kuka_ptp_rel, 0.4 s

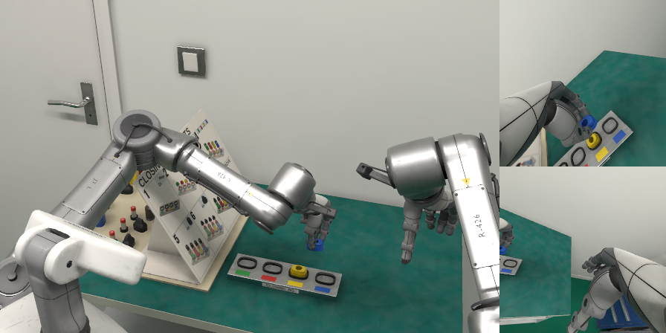R joints 94 70 -49 90 -98 95 -141, 623 -251 317, 0 0 -100, 100 0 0, 104, tips 9 -10 133, 25 112 135, 7 113 135, -11 113 131. L joints 107 42 -91 106 71 -81 104, 684 18 143, 1 0 -100, -97 -25 -1, 18, tips 16 -33 134, 26 -68 135, 7 -66 135, -11 -46 60. Torso joints 553. Base. Camera -204 -595 959, 64 59 -50, 68 -73 0

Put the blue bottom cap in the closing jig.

R: PTP_REL {A1 -0.03, A2 0.04, A3 0.01, A4 0.18, A5 -0.01, A6 -0.01, A7 0.13}
L: PTP_REL {A1 -4.92, A2 -4.72, A3 -3.27, A4 -4.06, A5 -6.25, A6 5.29, A7 -0.31}
L: GRIP(2.9)
L: SET_thumb({thumb_x 0.0, thumb_y -1.0, thumb_z 0.0})
SET_torso({t1 0.8})
